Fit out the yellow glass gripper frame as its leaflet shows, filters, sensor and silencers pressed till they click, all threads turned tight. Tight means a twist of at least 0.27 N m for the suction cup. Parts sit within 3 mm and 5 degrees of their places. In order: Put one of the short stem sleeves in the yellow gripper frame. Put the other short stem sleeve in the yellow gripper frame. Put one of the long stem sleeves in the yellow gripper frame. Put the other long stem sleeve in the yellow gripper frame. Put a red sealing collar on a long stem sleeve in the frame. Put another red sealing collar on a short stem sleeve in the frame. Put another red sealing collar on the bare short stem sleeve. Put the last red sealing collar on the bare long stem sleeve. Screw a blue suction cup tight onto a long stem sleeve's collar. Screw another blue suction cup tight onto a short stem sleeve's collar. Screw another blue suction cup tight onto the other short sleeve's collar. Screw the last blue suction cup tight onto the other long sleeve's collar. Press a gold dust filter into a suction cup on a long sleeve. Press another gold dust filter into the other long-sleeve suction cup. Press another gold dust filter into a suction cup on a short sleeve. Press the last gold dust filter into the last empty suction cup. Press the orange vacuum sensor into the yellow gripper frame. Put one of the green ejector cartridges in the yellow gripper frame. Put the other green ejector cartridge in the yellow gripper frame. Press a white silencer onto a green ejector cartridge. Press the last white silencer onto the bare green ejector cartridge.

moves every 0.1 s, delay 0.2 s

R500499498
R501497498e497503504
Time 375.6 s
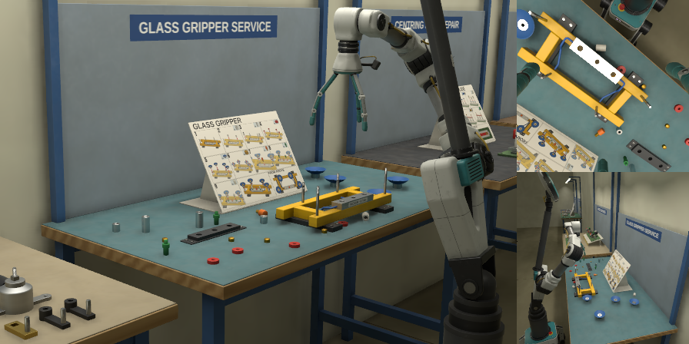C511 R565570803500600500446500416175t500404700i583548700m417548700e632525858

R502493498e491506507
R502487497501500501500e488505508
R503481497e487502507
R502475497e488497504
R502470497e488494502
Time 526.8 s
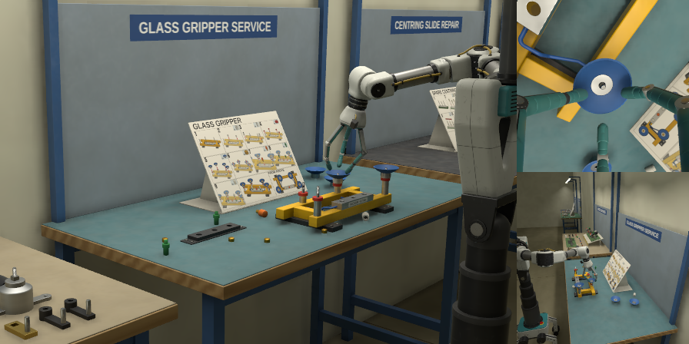C511 R568612846479597513420475555051t500471699i529517700m471517699e674527836

R455502506500488500500t500490501
R464502524500488500500t500490502
R484502535499488501500t500493502
R506504541500489501500
R530503532500489502500t500500501
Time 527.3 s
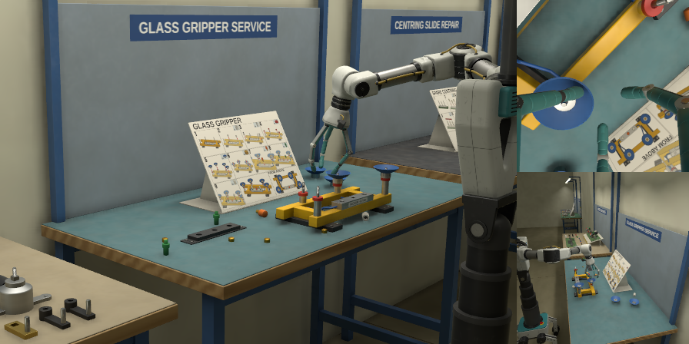C511 R553612843479597510411476540056t500463699i529517700m471517699e658526835

R543503519501489501500t500502501e546504504
R536503509501492501500t500503500
Rt500502500
hold
hold
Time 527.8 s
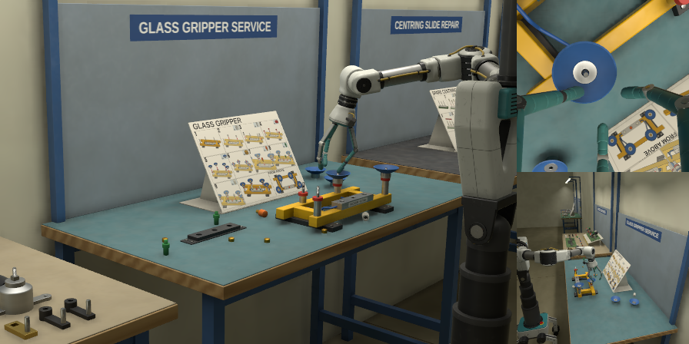C511 R560613851476597505407476526053t500468700i529517700m471517699e668528836

Rt500494501
Rt500492501
R513500502502496499500
R524500487502493499500t500490501
R525500470502490499500
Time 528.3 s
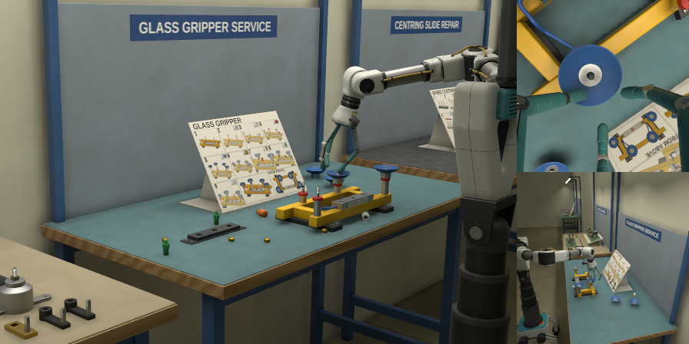C511 R561613851476597504407475526051t500471699i529517700m471517699e670528836

R511502453502488499500t500488501
R488502452501487499500t500487501e486497500
R466502461500487499500t500486501e464494499
R455502479499488499500t500486502
R453503501499488500500
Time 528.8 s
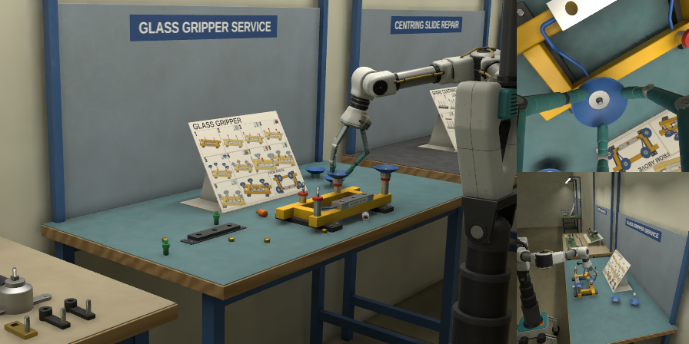C511 R566612841475597504404475514052t500470698i529517700m471517699e675528837

R464505519499489500500
R481505536500489501500t500504501
R506503540500489502500t500507501
R529502534500489502500t500508500e530506504
R542503519500489502500t500508500
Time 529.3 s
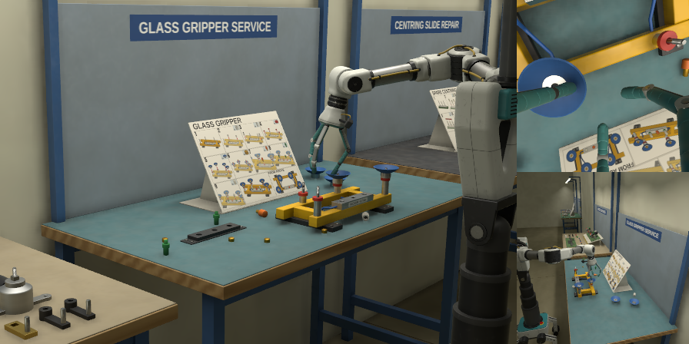C511 R550613842477597499403477497062t500455700i529517700m471517699e657528835

R544502501501489502500t500503500
R536502488501490501500
R524501480501492501500
R510502482502494493500t500492501
R499504486505497479500t500490502e453487496
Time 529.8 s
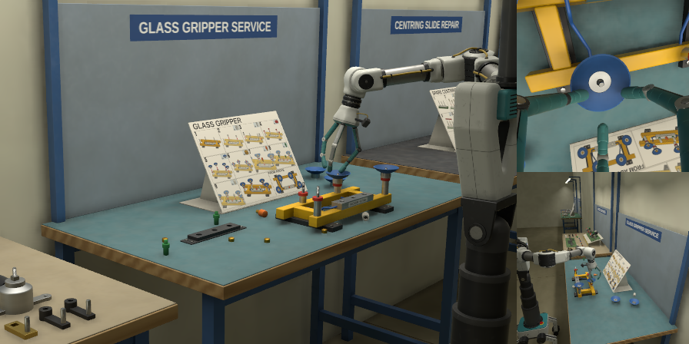C511 R564613847476597495405475482050t500473699i529517700m471517699e672530837

R494505491505509474500t500489502e436483493
R494504494503528481500t500488502e452486493
R499503496501544490500t500489501i501500500e478494496
R503503498500553497500t500491501i503503501e493498499
R503504499499557499500t500490501i504504501m496501501
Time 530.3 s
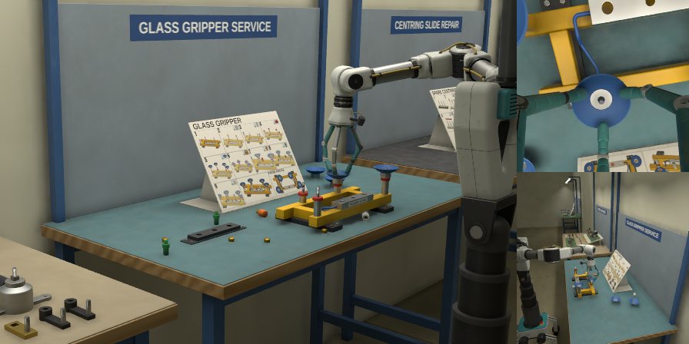C511 R565614843497600499401497489048t500469700i527514699m474516698e658525835

R502504498499558499500i504504501e499498499
R502505497500558499500t500490501i504505500e499498499
R502505497500558499500i504505501m494500502e499497499
R502505496500558500500m493501502e500499500
R501505496500558500500t500489502i504506502m492501502e500497499
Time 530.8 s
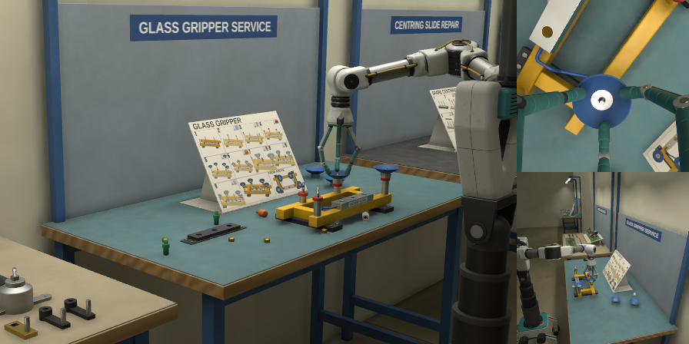C511 R566614843500600500424500565049t500468699i527514699m475517699e656523835

R501506496500558500500t500489502m491501502e499497499
R501506496500558499500t500488502i505507502m490501502
R500507496500558500500i505508501m490502501
R500507497500558500500t500487502m488502501
R500507497500548500500i506508501e499499500
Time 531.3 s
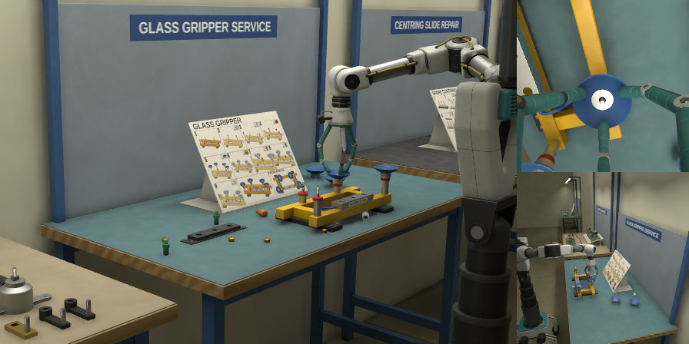C511 R566614843500600500499500600049t500468699i528514699m475516699e655520834

R500507497499530499500m488503502
Rt500486502i506509502
Ri506509502m487502502
Ri506510502m486502502
Rt500485503
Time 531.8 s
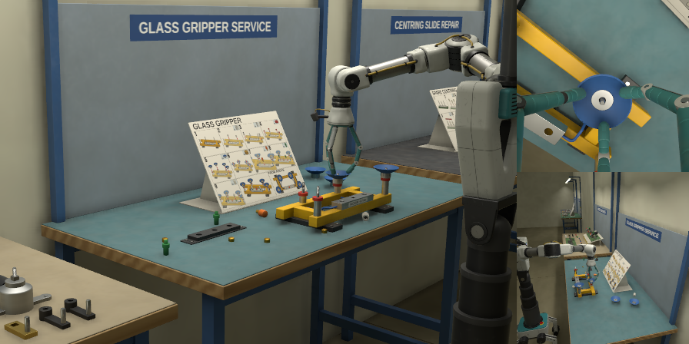C511 R566614843500600500555500584050t500468699i528515699m474517699e655519833

R500506497i507510502m485502502
R500497497t500484503i507511502
R500488497m485502502
R500479497i508509502m486503502
R500476496t500492500i505503501m495502501
R500479498t500509498i497494499m508499499
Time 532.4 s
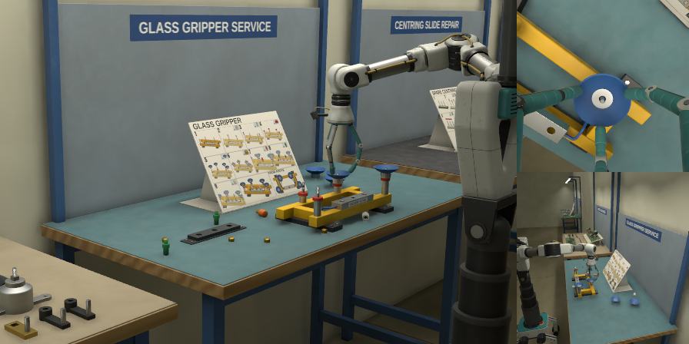C511 R566612843500600499556501583071t500456702i532524701m462517701e655518833

Rt500513498i495492499m511499499
Ri495493499m509499499
Rm505499499
hold
Rt500501500
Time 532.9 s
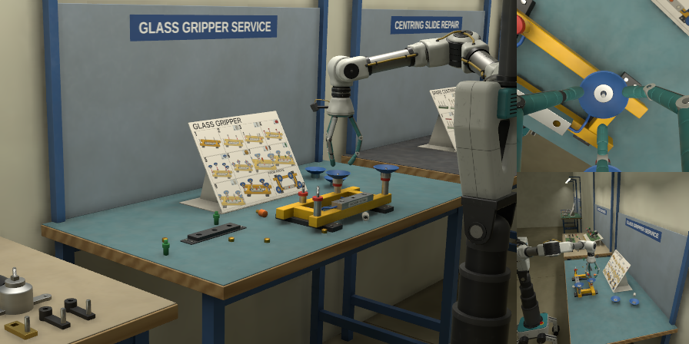C511 R566606843500600499556501583056t500466700i530517700m470517700e656516833

B501497502
B505488508
B510477517
B515466526
B519456533
B522449538
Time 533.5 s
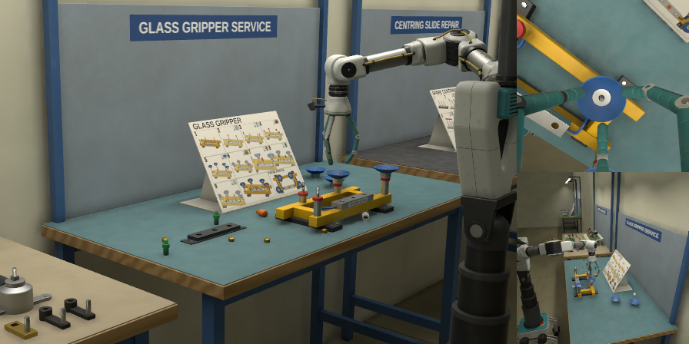C511 R563605845501600500554500584054t500467700i529517700m471516699e654516838

B525446542
B526444544
B526446543
B524450540
B521455535
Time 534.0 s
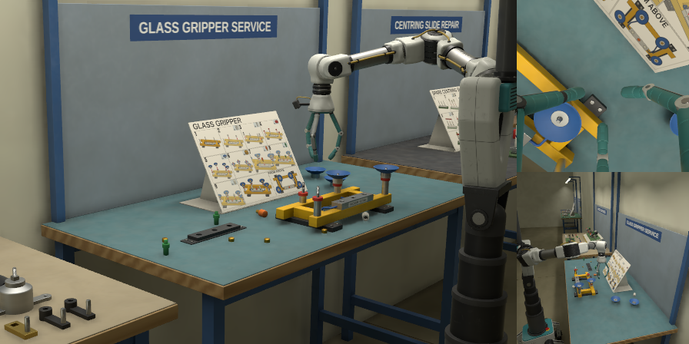C511 R551606863500600499541501591054t500467700i529517700m471516699e642516868

B517463529
B512473521
B507484512
hold
hold
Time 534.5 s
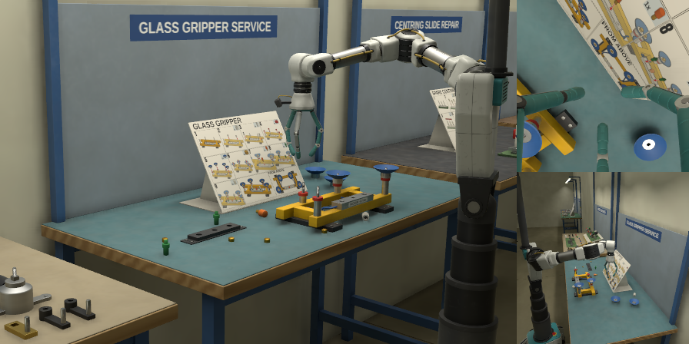C511 R538607875501600499529501596054t500467700i529517700m471516699e626516890

R501498496
hold
hold
hold
hold
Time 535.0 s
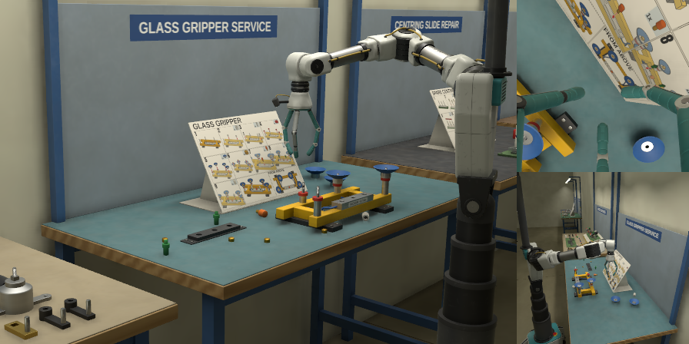C511 R536606873501600500528500596054t500467700i529517700m471516699e625516891

hold
hold
hold
R507502505500493500500
R514506513500486500500t500498500i502501500m498501500
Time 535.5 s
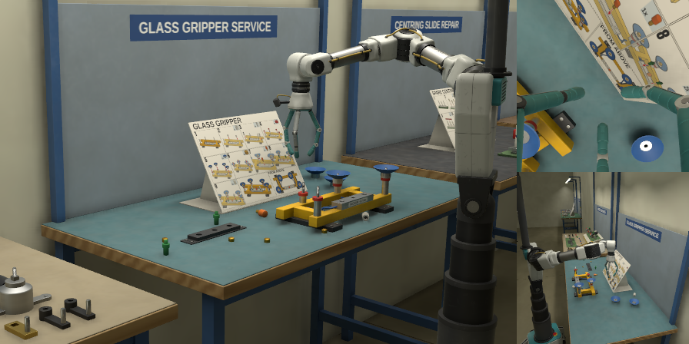C511 R537606875501600499529501596054t500467700i529517700m471516699e626516892

R521510520500476500500t500492500i507504500m493504500
R524511524500469500500t500487500i511507500m488507500
R524511524500464501500t500484500i514508500m486509500e525511513
R523511522500463501500m490506500
R522510521500462500500
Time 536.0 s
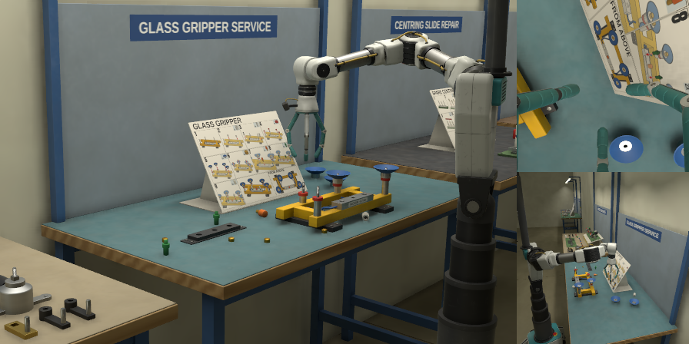C511 R544610882501600499499501600074t500456700i538522700m462522700e632519896

R520509519500462500500
R519509519500462500500
R519509519501462500500e519508507
R520509519501462500500
R520509518500462500500
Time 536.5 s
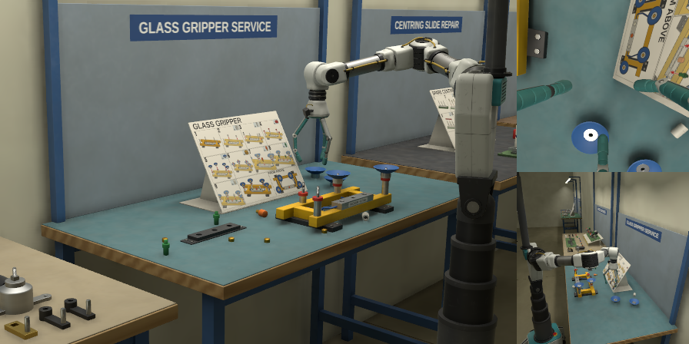C511 R553615891500600499445501584091t500448700i545526700m455526699e642524900

R520509518500462500500
R520509519500462500500
R520509520500462500500
R522510522500462500500e520507504
R523512523500462500500
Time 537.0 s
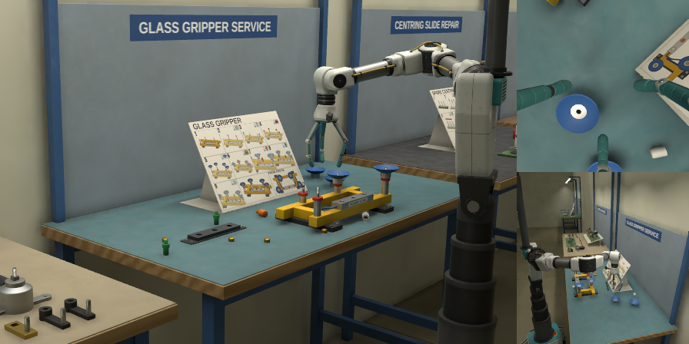C511 R561619900500600500409500540091t500448700i545526700m455526699e651528903

R524514524501464500500
R520517519501472500500
R513518512501481500500
R507513505500490500500
hold
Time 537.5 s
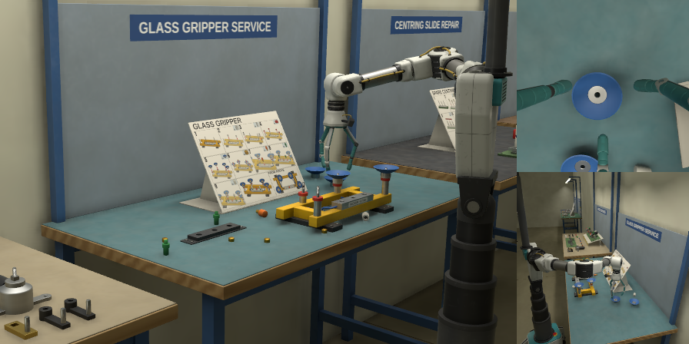C511 R571626910500600500400500491091t500448700i545526700m455526699e660532904

hold
hold
hold
R500505499
R500512499
R500519499
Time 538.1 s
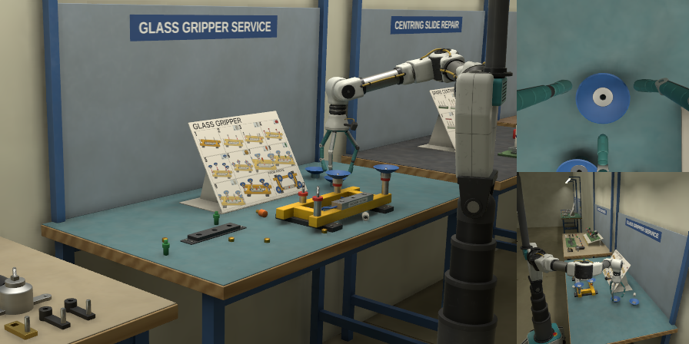C511 R572629911500600500401500485091t500448700i545526700m455526699e661533905

R500520499
R501519498
R501516499501500501500
R501510499
hold
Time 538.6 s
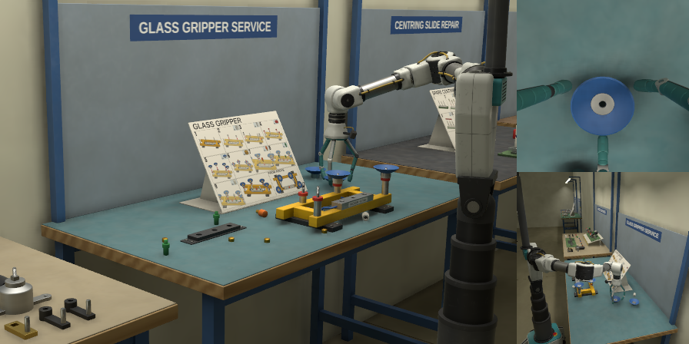C511 R572637911501600500401500485091t500448700i545526700m455526699e659535905

hold
R501499498t500503500i498499500m502499500
Rt500508500i493496500m507496500
Rt500512500i490494500m510494500
Rt500504499i494497499m506496499
Rt500501500i499500500m501499500
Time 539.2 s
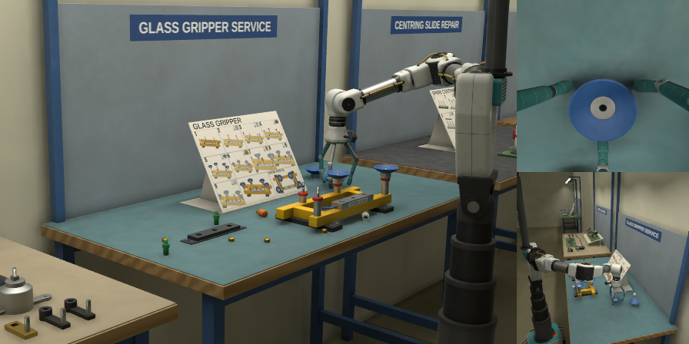C511 R572639911500600500401500485085t500451700i543525700m457525699e659537905

Rt500501500i499500500m501500500
Rt500507500i493496500m506497500
Rt500502500i498499500m502499500
Rt500503500i496498500m504498500
Rt500498500i502501500m498501500
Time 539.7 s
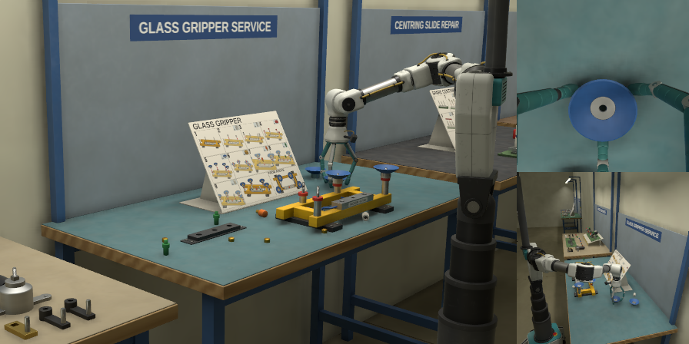C511 R572639911500600500401500485068t500460700i535521700m465521699e659537905

Rt500499500
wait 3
R500492499
R500485499
R500480498e502492499
R501477498
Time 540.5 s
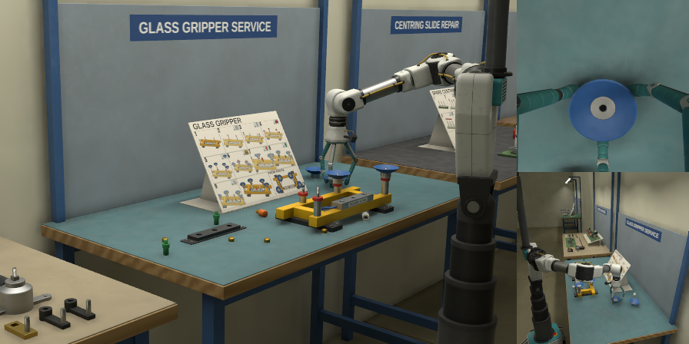C511 R572639911500600500401500485067t500460700i534520699m465520699e659536905

R500470496
R499463493500499500500
R495459480500493500500
R490459466500486499500
R485466452500480499500e485486497
